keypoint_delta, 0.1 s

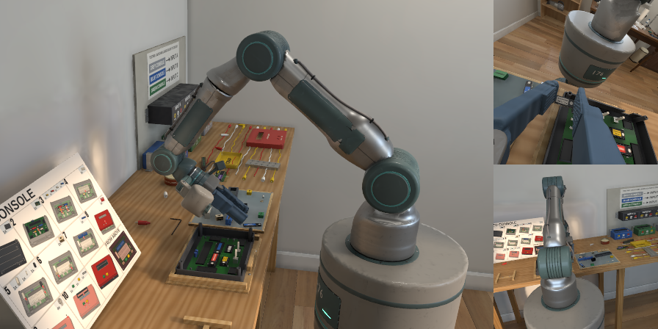R 8 586 1175, 80 58 -17, -15 -8 -99, 30. Base. Camera 660, 1 35 94, 100 -4 0

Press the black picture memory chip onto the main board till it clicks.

R484498454499500495500501504 B500500500
